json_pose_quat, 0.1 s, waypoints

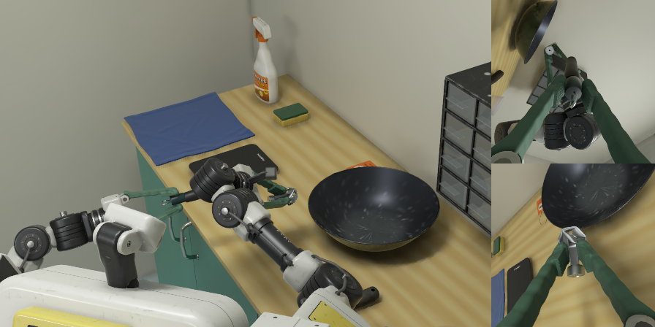R 769 -64 166, 70 -37 -61, -70 -51 -50, 12. L 643 153 208, 61 -79 6, 27 28 92, 21. Camera -717 -575 1310, 77 31 -55, 33 -94 -7
{"right": {"position": [0.769, -0.064, 0.166], "rotation": [0.040, -0.749, 0.493, -0.442], "gripper": 0.012}, "left": {"position": [0.643, 0.153, 0.208], "rotation": [0.723, 0.592, 0.343, 0.095], "gripper": 0.021}}

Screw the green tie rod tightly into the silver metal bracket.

{"right": {"position": [0.763, -0.060, 0.181], "rotation": [0.125, -0.694, 0.523, -0.478], "gripper": 0.000}, "left": {"position": [0.642, 0.150, 0.209], "rotation": [0.723, 0.593, 0.341, 0.094], "gripper": 0.000}}
